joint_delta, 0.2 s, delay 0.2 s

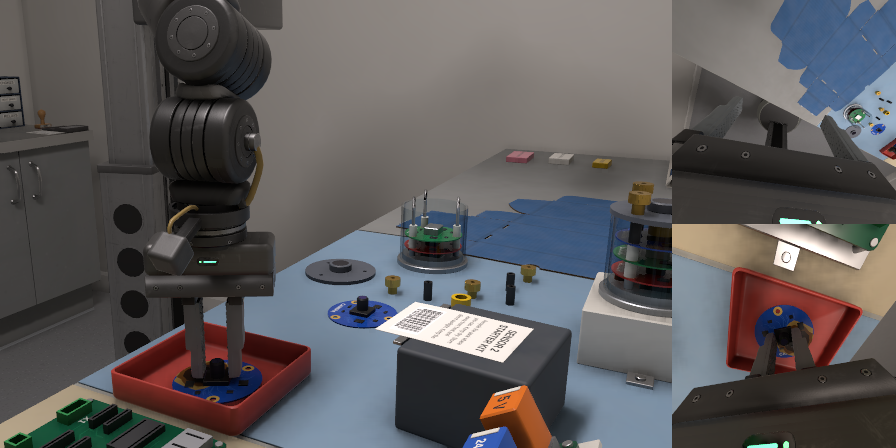R joints 66 76 -120 60 -39 19 -19, 306 -747 845, 0 0 -100, -97 -22 0, 22. L joints 121 -4 -127 57 -75 47 146, 626 90 1248, 0 0 -100, 0 -100 0, 110. Torso joints 863. Base. Camera 515 -1281 1130, -17 95 -26, 98 18 1

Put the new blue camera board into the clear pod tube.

R519512503516480490492505 L500501501502500499501500 B500500500
